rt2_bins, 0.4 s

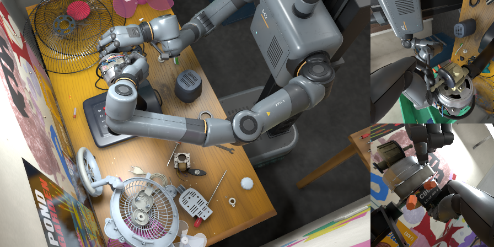R 678 -88 394, 84 -8 -54, 54 18 82, 0, tips 15 43 123, 24 49 124, 6 48 121, -14 43 56. L 626 -4 440, 29 -85 -45, 95 22 21, 0, tips 17 -36 108, 25 -54 109, 6 -44 75, -13 -40 67. Base. Camera 675 587 1384, -16 -35 -93, -94 33 4

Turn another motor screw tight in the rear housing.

0 128 128 128 128 128 128 255 128 128 128 128 128 128 128 128 128 128 128 128 127 127 127 135 71 127 255 130 118 121 127 137 120 128 128 126 128 128 126 128 128 128
